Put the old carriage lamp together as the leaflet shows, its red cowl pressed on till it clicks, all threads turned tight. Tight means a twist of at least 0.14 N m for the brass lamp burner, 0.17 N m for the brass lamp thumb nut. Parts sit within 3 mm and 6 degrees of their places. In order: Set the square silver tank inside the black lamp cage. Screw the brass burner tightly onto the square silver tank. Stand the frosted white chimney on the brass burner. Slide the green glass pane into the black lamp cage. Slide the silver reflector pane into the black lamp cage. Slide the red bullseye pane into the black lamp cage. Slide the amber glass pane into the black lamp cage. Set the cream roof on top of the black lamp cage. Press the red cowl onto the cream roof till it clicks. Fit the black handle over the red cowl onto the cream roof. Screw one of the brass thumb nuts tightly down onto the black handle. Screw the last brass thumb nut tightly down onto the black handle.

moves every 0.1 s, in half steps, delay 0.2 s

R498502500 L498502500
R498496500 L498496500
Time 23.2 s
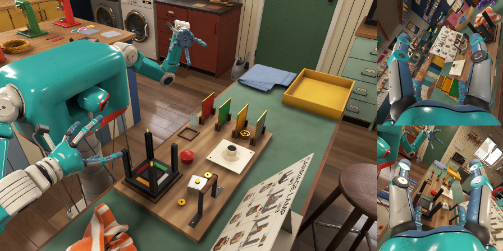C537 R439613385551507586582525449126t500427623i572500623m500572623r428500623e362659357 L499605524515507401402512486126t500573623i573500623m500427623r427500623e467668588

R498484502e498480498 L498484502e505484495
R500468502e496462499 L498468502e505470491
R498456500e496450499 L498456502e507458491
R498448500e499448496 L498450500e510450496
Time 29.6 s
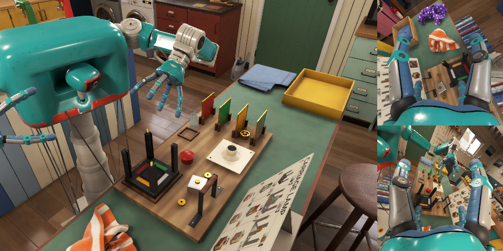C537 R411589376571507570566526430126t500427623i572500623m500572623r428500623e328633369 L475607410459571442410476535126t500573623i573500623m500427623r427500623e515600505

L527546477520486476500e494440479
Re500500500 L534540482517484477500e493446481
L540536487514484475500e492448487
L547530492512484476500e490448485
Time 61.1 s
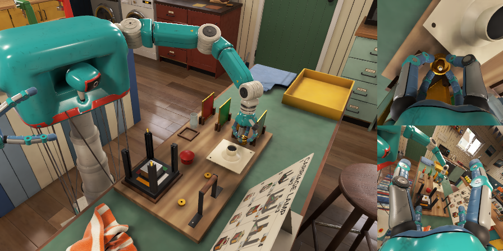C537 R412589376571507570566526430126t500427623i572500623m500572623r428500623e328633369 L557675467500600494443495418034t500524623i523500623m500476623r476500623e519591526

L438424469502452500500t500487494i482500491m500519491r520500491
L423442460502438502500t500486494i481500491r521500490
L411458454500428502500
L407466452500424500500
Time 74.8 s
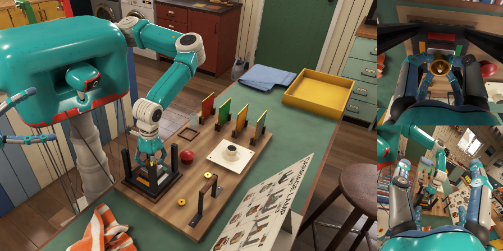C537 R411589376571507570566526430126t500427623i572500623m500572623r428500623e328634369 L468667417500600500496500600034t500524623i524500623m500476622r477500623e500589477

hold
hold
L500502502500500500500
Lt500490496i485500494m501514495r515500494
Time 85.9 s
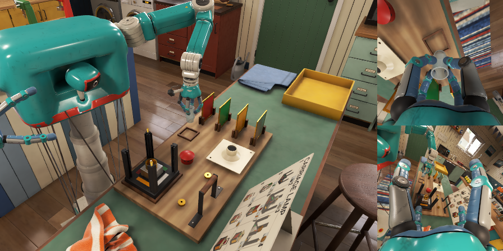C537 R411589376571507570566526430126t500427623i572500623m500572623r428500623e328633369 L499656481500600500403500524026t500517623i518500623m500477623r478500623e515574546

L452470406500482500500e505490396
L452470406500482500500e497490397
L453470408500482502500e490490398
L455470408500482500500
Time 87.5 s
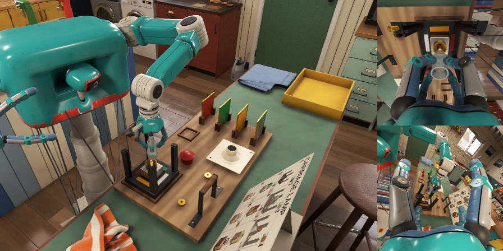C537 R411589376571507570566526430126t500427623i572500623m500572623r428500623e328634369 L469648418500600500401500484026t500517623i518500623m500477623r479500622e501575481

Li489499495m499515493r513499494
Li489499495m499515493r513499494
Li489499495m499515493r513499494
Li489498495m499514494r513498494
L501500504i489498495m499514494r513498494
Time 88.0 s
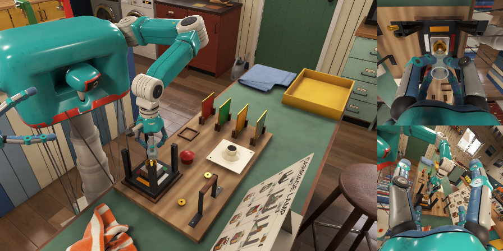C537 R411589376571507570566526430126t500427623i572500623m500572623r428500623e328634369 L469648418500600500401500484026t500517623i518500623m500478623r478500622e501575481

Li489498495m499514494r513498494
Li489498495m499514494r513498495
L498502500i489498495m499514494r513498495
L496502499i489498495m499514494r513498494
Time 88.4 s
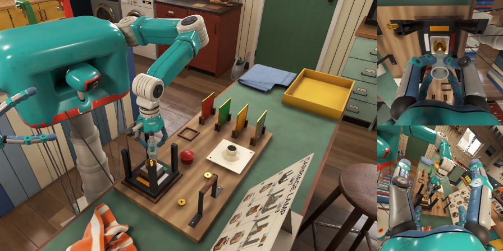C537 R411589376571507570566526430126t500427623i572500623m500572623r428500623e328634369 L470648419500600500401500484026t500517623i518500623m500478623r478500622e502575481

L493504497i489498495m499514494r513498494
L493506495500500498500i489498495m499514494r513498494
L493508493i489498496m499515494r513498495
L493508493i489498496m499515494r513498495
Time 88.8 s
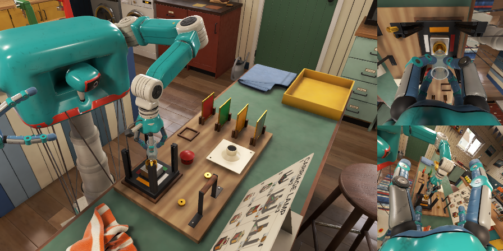C537 R411589376571507570566526430126t500427623i572500623m500572623r428500623e328634369 L469649418500600500401500484026t500517623i518500623m500478623r478500622e501576480

L493508495i489498495m499515493r513498494
L495510497500500498500i489498495m499515493r513498494
L496512499i489498495m499515493r513498494
L498512500i489498495m499515494r513498495
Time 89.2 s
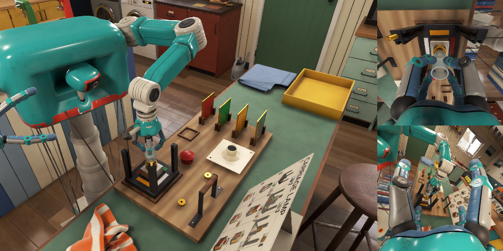C537 R411589376571507570566526430126t500427623i572500623m500572623r428500623e328634369 L468650416501600500401501484026t500517623i518500623m500478623r478500622e499577478

L498512502i489498495m499515494r513498495
L498512502i489498495m499515494r513498495
L498514502i489498495m498515493r513498494
L498512500i489498495m498515493r514498494
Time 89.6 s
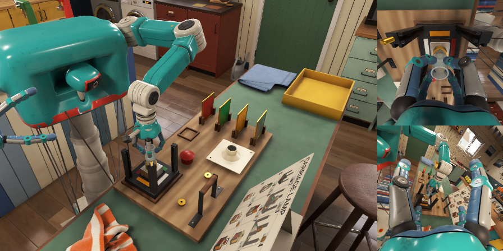C537 R411589376571507570566526430126t500427623i572500623m500572623r428500623e328634369 L467653416501600500401501484026t500517623i518500623m500478623r478500623e499578478

L498510500i490498495m498515493r514498494
Li490498495m498515493r513498494
Li490498495m498515493r513498494
L500502502i490498495m498515493r513498494
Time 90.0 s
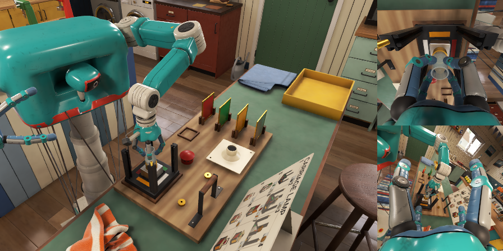C537 R411589376571507570566526430126t500427623i572500623m500572623r428500623e328634369 L467654416501600500401501484026t500517623i518500623m500478623r479500622e499579477

Lt500493497i492498497m498513495r511498496
Lt500496498i495499498m499508497r507499498
Lt500499500i499500500m500501500r501500500
L498502502500502500500t500501500i501500500m500499500r499500500
L498498502500500500500t500502500i502500500m500498500r498500500
L498488502t500504500i503500500m500497500r497500500
L498468500t500508500i508500500m500494500r494500500
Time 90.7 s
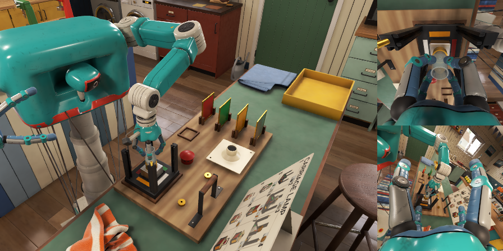C537 R411589376571507570566526430126t500427623i572500623m500572623r428500623e328634369 L468654416501600500401501484030t500519623i520500623m500476623r477500623e499579477

L506452509500496500500t500509500i509500500m500492500r492500500
L523450531500484502500t500507500m500496500r495500500
L543460552499472504500t500504500m500499500r498500500
L560480569499464506500
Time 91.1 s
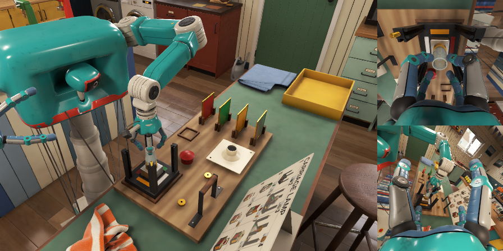C537 R411589376571507570566526430126t500427623i572500623m500572623r428500623e328634369 L470645419501600500402501478045t500528623i528500623m500469623r470500623e502574482

L567496578499458506500
L568504582499458506500e542488598
L568504582499458506500
L568502580501456506500
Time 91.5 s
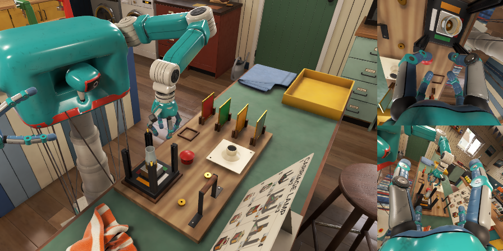C537 R411589376571507570566526430126t500427623i572500623m500572623r428500623e328634369 L483643435496600498413496451046t500530623i529500623m500470623r470500623e512571501

L568502580501456506500
L568502580499458506500
L570502580499458506500
L568504580499458508500
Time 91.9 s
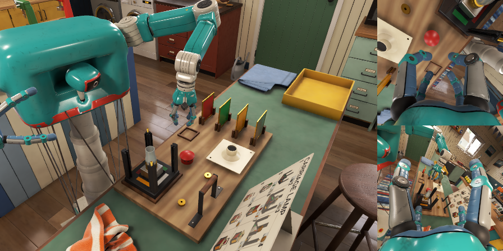C537 R411589376571507570566526430126t500427623i572500623m500572623r428500623e328634369 L498643452493600495434491426046t500530623i529500623m500470623r470500623e516570524

L568504580499456508500e490496591
L570502580499456506500e484492588
L570502580499458506500
L568504580499458506500
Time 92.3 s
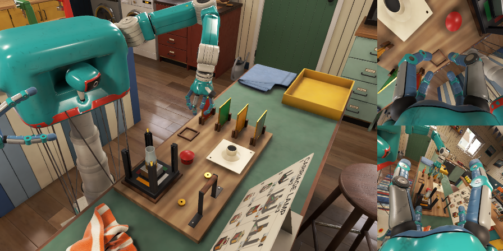C537 R411589376571507570566526430126t500427623i572500623m500572623r428500623e328634369 L513643470489599491462487408046t500530623i529500623m500470623r470500623e514570544

L568502580499458506500
L568502580499458506500
L567506578499458506500
L565514575499460506500
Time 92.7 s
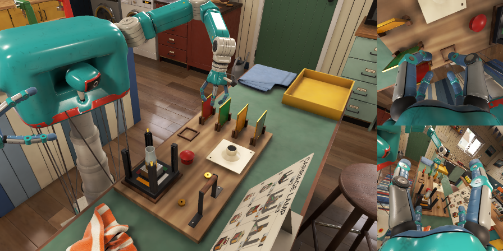C537 R411589376571507570566526430126t500427623i572500623m500572623r428500623e328634369 L528643488488598486494485401046t500530623i529500623m500470623r470500623e509570560

L555524562501466504500
L532538535500480502500
L512540514500492502500
L503524504500498500500
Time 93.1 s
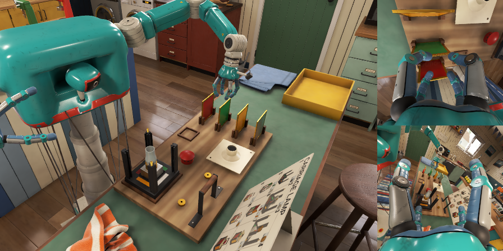C537 R411588376571507570566526430126t500427623i572500623m500572623r428500623e328634369 L539648501488598483518485403046t500530623i529500623m500470623r470500623e506571566

hold
hold
hold
hold
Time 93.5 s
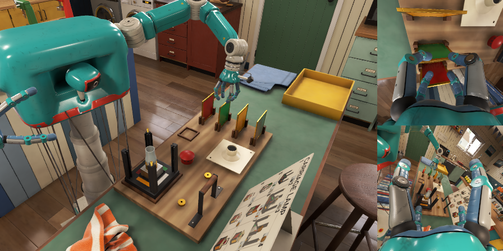C537 R411589376571507570566526430126t500427623i572500623m500572623r428500623e328634369 L540651501488598483519485403046t500530623i529500623m500470623r470500623e507572565

hold
L498502498
hold
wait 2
L500520500502500500500t500495500i495500500m500505500r505500500
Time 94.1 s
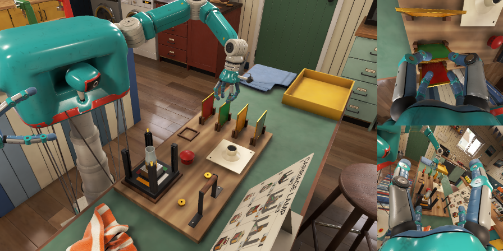C537 R411589376571507570566526430126t500427623i572500623m500572623r428500623e328634369 L540651501488598483519485403046t500530623i529500623m500470623r470500623e507572565

L502538498504500499500
L502540500t500495500i495500500m500505500
L502532500t500495500i494500500m500505500r505500500
L498518502t500495500i495500500m500505500r505500500
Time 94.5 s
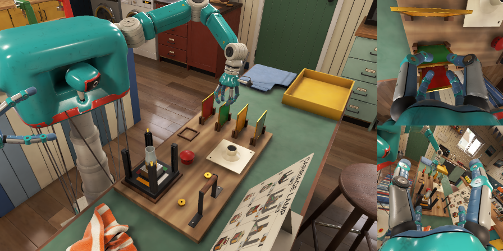C537 R411589376571507570566526430126t500427623i572500623m500572623r428500623e328634369 L540657500488598485519487403037t500525623i525500623m500474623r474500623e509574563

Lt500495500i494500500m500505500r505500500
L498502500t500495500i494500500m500505500r505500500
Lt500495500i494500500m500505500r505500500
Lt500495500i494500500m500505500r505500500
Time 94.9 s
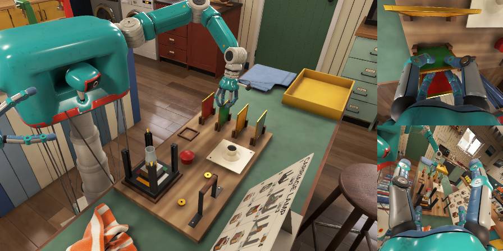C537 R411589376571507570566526430126t500427623i572500623m500572623r428500623e328634369 L540659500489598485519487403026t500519623i519500623m500479623r479500623e509575562

Lt500495500i494500500m500505500r505500500
Lt500495500i494500500m500505500r505500500
Lt500495500i494500500m500505500r505500500
Lt500495500i494500500m500505500r505500500
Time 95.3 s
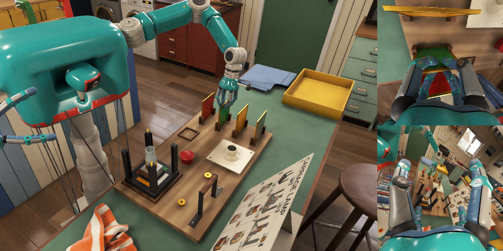C537 R411589376571507570566526430126t500427623i572500623m500572623r428500623e328634369 L540659500489598485519487403015t500513623i513500624m500485623r485500623e509575562

Lt500495500i494500499m500506500r505500500
Lt500495500i497500499m500506500r506500500
Lt500496498i493500496m500506497r506500497
Lt500490493i483500490m500515490r515500490
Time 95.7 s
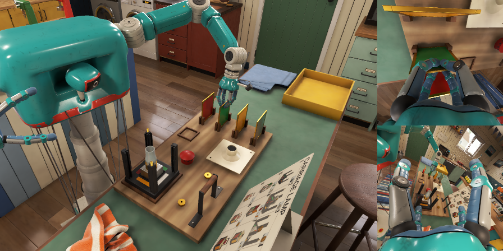C537 R411589376571507570566526430126t500427623i572500623m500572623r428500623e328634369 L540659500489598484519487403007t500509624i509500624m500489625r488500625e509575562

Lt500485489i475500483m500523484r523500484
Lt500484489i475500482m500523483r523500484
Lm500522485
Lr521500485
L500498502i477500483
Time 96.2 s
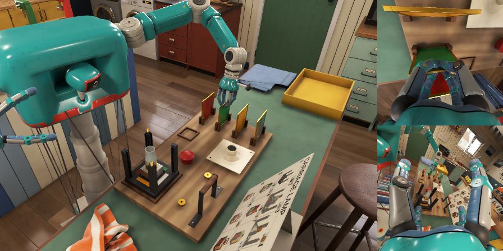C537 R411589376571507570566526430126t500427623i572500623m500572623r428500623e328634369 L540659500489598485519487403003t500507622i507500623m500491622r491500622e509575562

L500480502
L498460502
L496446501
L495440497
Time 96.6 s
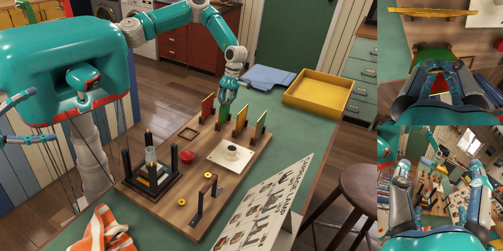C537 R412589376571507570566526430126t500427623i572500623m500572623r428500623e328634369 L540655500488598484519487403003t500507622i507500623m500491622r491500622e508574563

L481440481500488500500
L461444462500474500500e492478501
L447454446500464500500
L436462433500458500500
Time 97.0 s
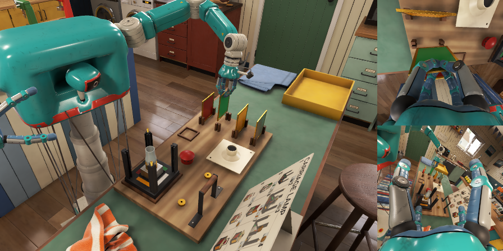C537 R412589376571507570566526430126t500427623i572500623m500572623r428500623e328634369 L536642496490598483528486405003t500507622i507500623m500491622r491500622e506570565

L432468430502454502500
L432470430500452502500
L432470430500452502500
L432468428500452500500
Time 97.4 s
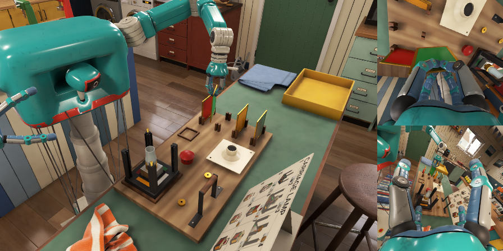C537 R411589376571507570566526430126t500427623i572500623m500572623r428500623e328634369 L522634480497598481557486419003t500507622i507500623m500491622r491500622e508567560

L434468428500452500500
L434470430500452502500e512472425
L432470430500454502500
L432468430500454500500
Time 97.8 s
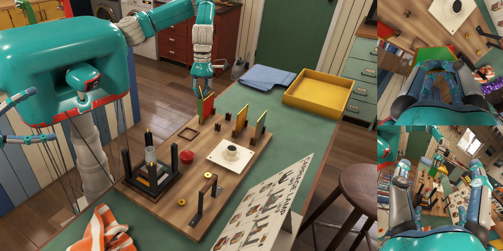C537 R411589376571507570566526430126t500427623i572500623m500572623r428500623e328634369 L508627464504598481582486444003t500507622i507500623m500491622r491500622e512563546

L432468430500452500500
L434468430500452500500
L434468428500452500500
L432468428500452500500
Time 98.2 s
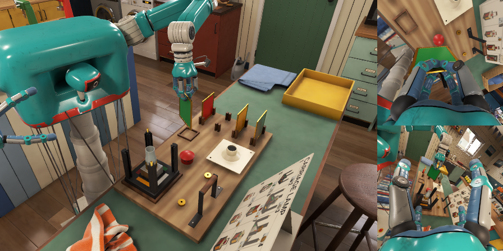C537 R411589376571507570566526430126t500427623i572500623m500572623r428500623e328634369 L494620448510598483596485476003t500507622i507500623m500491622r491500622e511556525

L434468430498454500500e460464403
L439472435498458500500e455466412
L454494453500468500500
L471514472500480500500i477501483m501522485r521501486
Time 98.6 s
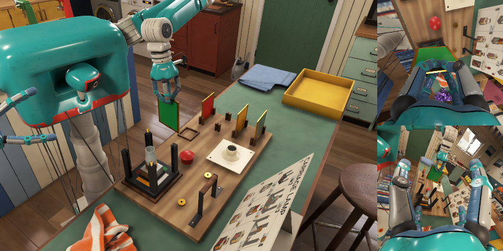C537 R411589376571507570566526430126t500427623i572500623m500572623r428500623e328633369 L481613432516598487598485509003t500507622i507500623m500491622r491500622e503549504

L488516490500490502500
L496506499
L498500502498500500500
hold
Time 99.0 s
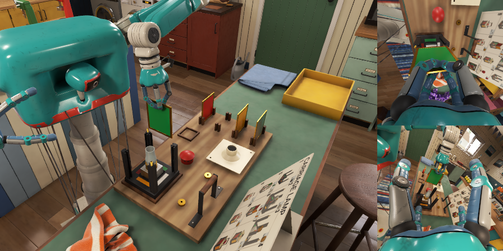C537 R412589376571507570566526430126t500427623i572500623m500572623r428500623e328633369 L477615428517598489597486519003t500507622i507500623m500491622r491500622e501549498

hold
hold
hold
hold
Li477501484m501522485r520501487
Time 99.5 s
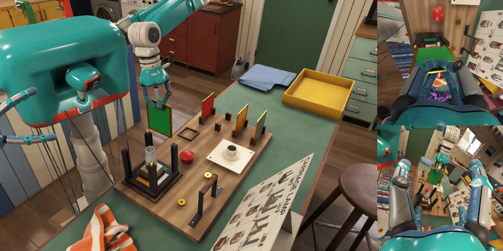C537 R411589376571507570566526430126t500427623i572500623m500572623r428500623e328633369 L477615428517598488597486518003t500507622i507500623m500491622r491500622e501549498

L498502502i477501484m501522485r520501487
Li477501484m501522485r520501487
Li477501484m501522485r520501487
L498500502i477501484m501522485r520501487
L500508502i477501484m501522485r520501487
L502520500502498500500i477501484m501522485r520501487
L502530498i477501484m501522485r520501487
L500532498i477501484m502522485r520501487
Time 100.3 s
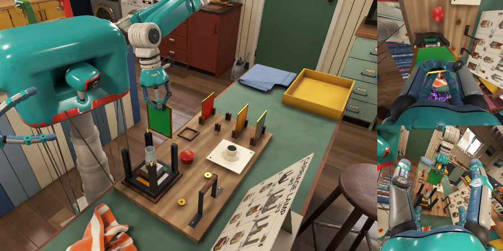C537 R411589376571507570566526430126t500427623i572500623m500572623r428500623e328633369 L477617428517598489597485519003t500507622i507500623m500491622r491500622e501550497

L498534502i477501484m502522485r520501487
L498538502i477501484m502522485r520501487
L498550500i477501484m502522485r520501487
L500566500i477501484m502522485r520501487
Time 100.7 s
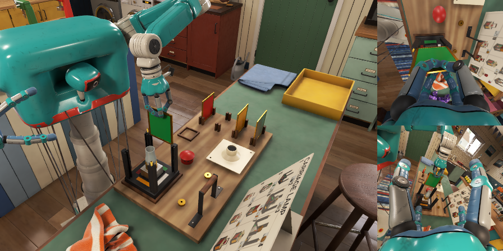C537 R411589376571507570566526430126t500427623i572500623m500572623r428500623e328633369 L477624428517598489597485519003t500507622i507500623m500491622r491500622e502553495

L500578502i477501484m502522485r520501487
L498584502i477501484m502522485r520501487
L498576502i477501484m502522485r520501487
L498558500i477501484m502522485r520501487
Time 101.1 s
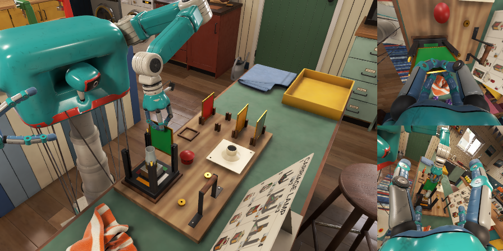C537 R411589376571507570566526430126t500427623i572500623m500572623r428500623e328633369 L477641428517598489597485519003t500507622i507500623m500491622r491500622e504561491

L500542500t501485490i477501484m502522485r520501487e498516488
L500530502t501485490i477501484m502522485r520501487
L498520502t501485490i477501484m502522485r520502487
Lt501485490i477502484m502522485r520502487
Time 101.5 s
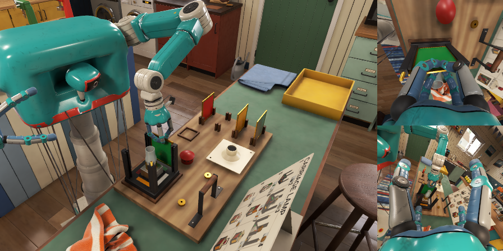C537 R411589376571507570566526430126t500427623i572500623m500572623r428500623e328634369 L478651428517598489597485519003t500507622i507500623m500491622r491500622e504566488

Lt501485490i477502484m502522485r520502487
Lt501485490i477502484m502522485r520502487
Lt501485490i477502484m502522485r520502487
Lt500492495i487501493m501512493r511501494
L498502500t500501500i499500500m500501500r501500500
L498500500t500502500i501500500m500499500r499500500
L498496502t500502500i502500500m500497500r498500500
L498484502t500503499i503500499m500497499r497500499
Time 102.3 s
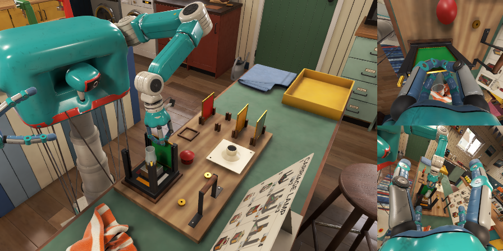C537 R411589376571507570566526430126t500427623i572500623m500572623r428500623e328634369 L477652428517598489597485519006t500509623i508500624m500490623r489500623e504567488

L496464503t500508500i510500499m500492500r492500500
L506446511502506500500t500513500i514500499m500488500r487500500
L526436522504514501500t500510501i511500500m500492501r491500501
L554450532507526503500t500505500i506500500m500496500r496500500
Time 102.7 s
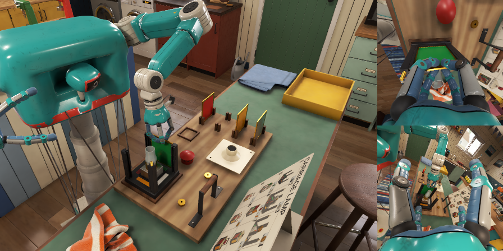C537 R411589376571507570566526430126t500427623i572500623m500572623r428500623e328634369 L477646428517598489597485518016t500514623i514500623m500485623r485500623e504563491

L577480540509536503500t500501500
L591504546511540502500
L593512546512542502500e524512563
L593514546512542502500e519510556
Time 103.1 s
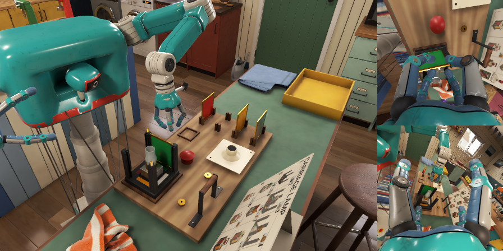C537 R411589376571507570566526430126t500427623i572500623m500572623r428500623e328634369 L490638436513599491599486496030t500522623i522500623m500479623r478500623e510562506

L592512544510542500500
L593512546510542500500
L595512545510544500500
L594512543511544502500
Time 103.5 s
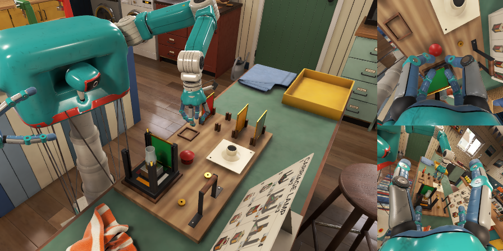C537 R411589376571507570566526430126t500427623i572500623m500572623r428500623e328633369 L511640446510599497593490465030t500522623i522500623m500479623r478500623e514565517

L592512544512542502500
L591512546512542500500
L590512544510544500500
L592512544510544500500
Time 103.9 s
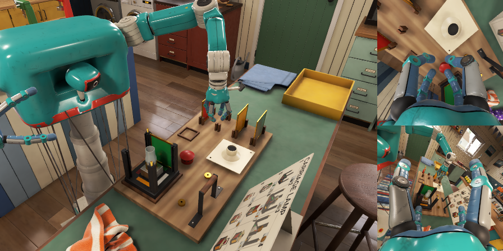C537 R411589376571507570566526430126t500427623i572500623m500572623r428500623e328633369 L531643456508600504578496437030t500522623i522500623m500479623r478500623e516570524

L593512546510542500500e504512497
L593512546510542500500
L592512544510544500500
L592514544512542500500
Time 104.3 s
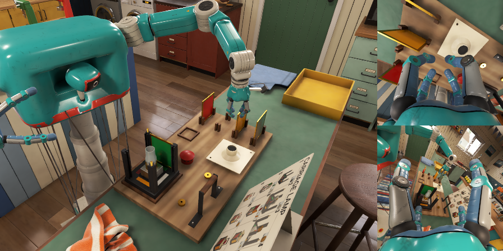C537 R411589376571507570566526430126t500427623i572500623m500572623r428500623e328634369 L552645467508599510555504416030t500522623i522500623m500479623r478500623e517573524

L590514544512542500500
L573518537508534501500
L546528523504522501500
L522528513502512500500
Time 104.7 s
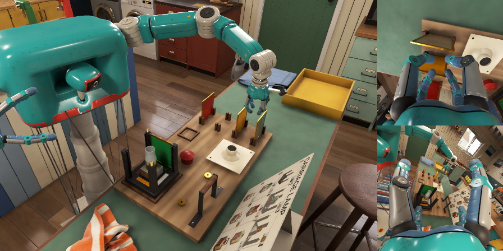C537 R411589376571507570566526430126t500427623i572500623m500572623r428500623e328634369 L571648476511598516527513404030t500522623i522500623m500479623r478500623e518580519

L507514505502506498500
hold
L498500500
hold
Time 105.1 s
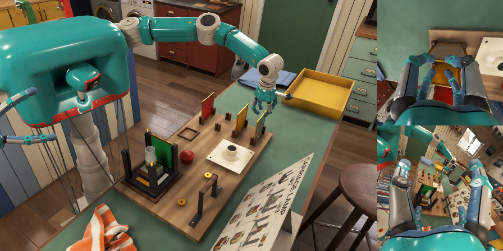C537 R411589376571507570566526430126t500427623i572500623m500572623r428500623e328634369 L576652479512598517519515403030t500522623i522500623m500479623r478500623e518583518

L500510498t500496500i496500500m500504500r504500500
L497524494504498497500
L497534494t500496500i496500500m500504500r504500500
L498532498t500496500i496500500m500505500r504500500
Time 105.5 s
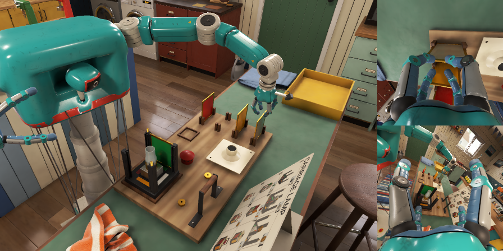C537 R411589376571507570566526430126t500427623i572500623m500572623r428500623e328634369 L576653478512598517519515403027t500520623i521500623m500480623r480500623e518584516

L498522502t500496500i496500500m500505500r504500500
L500510502t500496500i496500500m500505500r504500500
Lt500496500i495500500m500505500r504500500
Lt500496500i495500500m500505500r504500500
